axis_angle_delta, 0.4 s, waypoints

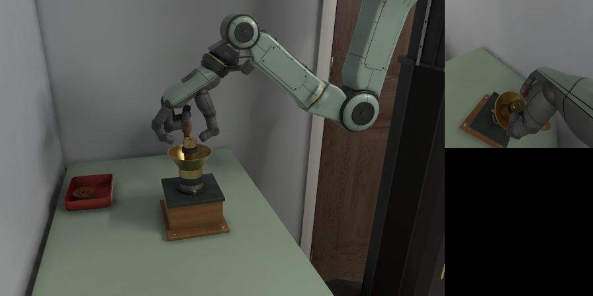R 560 -8 197, 1 0 -100, 100 -3 1, 35, tips 21 18 133, 22 91 133, 8 52 85, -13 48 76. Camera 704 761 504, -26 -89 -38, -96 28 0

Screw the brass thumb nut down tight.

position: 0.5 0.4 0.4; rotation: 0.03 0.02 1.00 13.7; gripper: 4.5; thumb: 0.0 -0.6 1.6; index: -0.2 1.0 1.7; middle: 0.0 0.0 0.4; ring: 0.0 0.1 0.2
